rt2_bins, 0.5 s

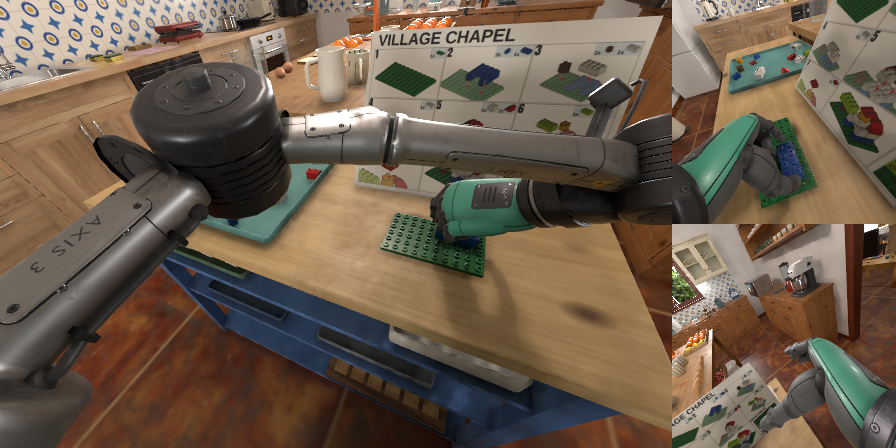R 465 -318 426, 72 43 -54, 50 -86 -1, 96, tips 15 -12 123, 21 106 124, 4 106 125, -13 107 122, -28 104 102. L 551 -70 49, 43 -8 -90, -16 -99 1, 38, tips 15 -10 124, 15 -83 125, 7 -43 73, -10 -40 65, -21 -39 59. Base. Head 16 26. Camera 229 25 336, 68 25 -69, 26 -96 -9

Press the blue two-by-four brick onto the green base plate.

0 128 128 128 128 128 128 0 128 128 128 128 128 128 128 128 128 128 128 128 128 128 128 127 128 129 128 128 128 174 128 124 128 128 134 128 128 128 128 128 128 128 128 128 128 128 128 128 128 128
